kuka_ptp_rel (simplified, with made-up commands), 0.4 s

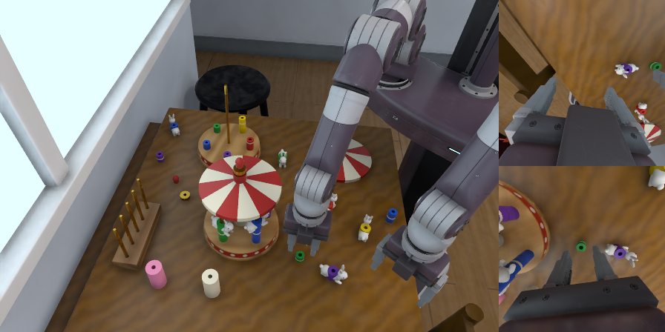R joints -16 47 27 69 0 37 -17, 516 -59 62, 0 0 -100, -55 83 0, 41. L joints -6 32 21 94 0 32 6, 467 145 127, 0 0 -100, 0 -100 0, 94. Torso joints 701. Base. Camera 921 199 829, -46 -50 -73, -73 68 0

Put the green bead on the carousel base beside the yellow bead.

R: PTP_REL {A1 0.13, A2 0.95, A3 0.10, A4 -0.54, A5 0.01, A6 -0.49, A7 -0.14}
L: PTP_REL {A1 0.00, A2 0.03, A3 -0.03, A4 -0.05, A5 0.00, A6 0.06, A7 0.00}
